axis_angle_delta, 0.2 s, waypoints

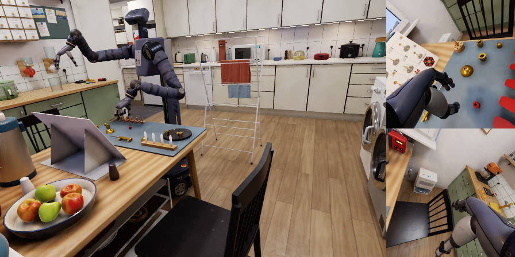R 608 -59 1187, 0 0 -100, 100 0 0, 96, tips 15 -12 123, 21 106 124, 4 106 125, -13 107 122, -28 104 102. L 384 333 855, -1 0 -100, -100 8 1, 36, tips 15 -21 124, 24 -72 126, 6 -72 125, -10 -40 66, -21 -39 59. Base. Camera 719 1753 1270, -48 -80 -35, -84 53 -7

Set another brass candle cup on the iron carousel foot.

right position: 0.0 0.0 0.0
left position: 2.8 -4.6 -0.3; rotation: -0.01 -0.05 1.00 8.8; thumb: 0.0 0.0 0.0; index: 0.0 0.0 0.0; middle: 0.0 0.0 0.0; ring: 0.0 0.0 0.0; little: 0.1 0.0 0.0
base: 0.0 0.0 0.0
